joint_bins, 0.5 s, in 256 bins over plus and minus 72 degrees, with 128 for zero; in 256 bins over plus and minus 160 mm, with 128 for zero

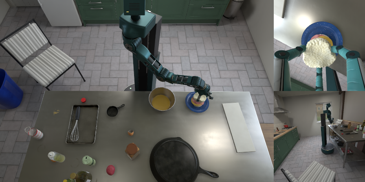R joints -91 45 75 21 -79 154, 25 589 1005, -5 8 -100, 51 -86 -10, 75, tips 0 -50 152, 38 22 153, -38 22 153. Torso joints 711. Base. Camera 830 527 2306, -39 -27 -88, -53 85 -2

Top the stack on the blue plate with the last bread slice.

126 128 114 125 135 126 122 128 128 128 128 128 128 128 128 128 128 128 128 128
